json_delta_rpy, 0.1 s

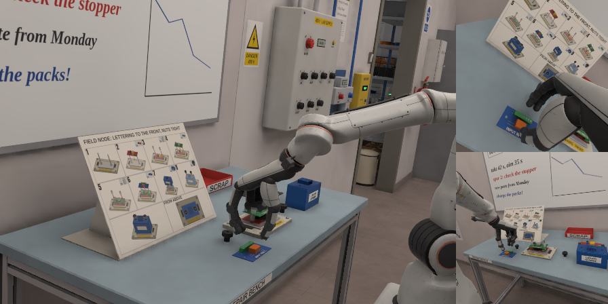R 470 246 61, -5 0 -100, 100 0 -5, 50, tips 22 33 177, 33 103 178, 9 104 178, -14 57 94, -31 55 85. Base. Camera -67 1358 513, 48 -85 -21, -85 -51 10

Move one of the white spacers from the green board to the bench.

{"arm": {"position": {"x": 4.7, "y": -14.4, "z": 10.8}, "rotation": {"roll": 0.0, "pitch": -0.5, "yaw": 0.0}, "grip": 0.21, "thumb": {"thumb_x": 0.5, "thumb_y": 2.7, "thumb_z": 0.0}, "index": {"index_x": 0.1, "index_y": -2.5, "index_z": -0.1}, "middle": {"middle_x": -0.6, "middle_y": -1.1, "middle_z": 0.0}}}
